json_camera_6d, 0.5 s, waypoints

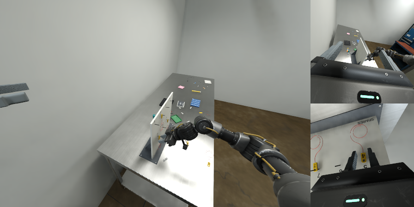R 41 231 674, -63 42 65, -42 52 -74, 32. L -340 -30 261, 67 -32 67, 74 30 -61, 110. Base. Camera 733, 0 -82 -58
{"right": {"position": [0.041, 0.231, 0.674], "rotation": [0.651, 0.744, 0.150, -0.423, 0.520, -0.742], "gripper": 0.032}, "left": {"position": [-0.340, -0.030, 0.261], "rotation": [0.003, -0.900, -0.435, 0.738, 0.296, -0.607], "gripper": 0.110}, "base": [0.000, 0.000, 0.000]}

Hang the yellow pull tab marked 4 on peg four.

{"right": {"position": [0.034, 0.230, 0.679], "rotation": [0.651, 0.744, 0.150, -0.424, 0.520, -0.742], "gripper": 0.032}, "left": {"position": [-0.340, -0.030, 0.261], "rotation": [0.003, -0.900, -0.436, 0.738, 0.296, -0.607], "gripper": 0.110}, "base": [0.000, 0.000, 0.000]}
